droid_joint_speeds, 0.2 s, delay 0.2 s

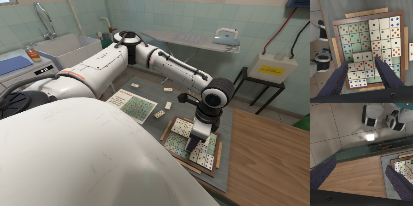R joints 117 52 -90 126 -64 97 -104, 322 -188 271, 0 0 -100, 0 100 0, 128. L joints 91 36 -99 116 87 -82 11, 381 119 90, 0 0 -100, 94 35 0, 68. Torso joints 364. Base. Head 49 46. Camera 123 61 534, 46 52 -72, 75 -66 0

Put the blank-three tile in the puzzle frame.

[0.00, -0.03, 0.00, -0.01, 0.00, 0.00, 0.02, 0.00, 0.00, 0.02, 0.00, 0.01, 0.00, 0.01, -0.01, 0.47, 0.000, 0.000, 0.000, -0.18, 0.00, 0.00]
